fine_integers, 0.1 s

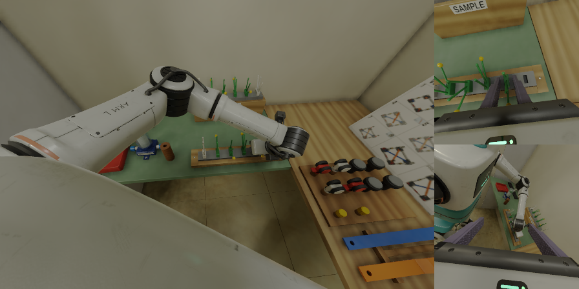R 268 -194 416, 17 80 -57, 92 8 39, 128. L 538 27 44, 47 27 -84, 49 -87 -1, 34. Base. Head 24 51. Camera 139 31 530, 57 25 -78, 41 -91 0
26773,-19434,41614,-14974,-19861,-11767,12800,53837,2664,4362,-27833,-7262,-8234,3384,0,0,0,4202,8978

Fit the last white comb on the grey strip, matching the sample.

26775,-19433,41616,-14975,-19863,-11767,12800,54326,2942,5023,-27832,-7264,-8236,3384,0,0,-4,4197,8978
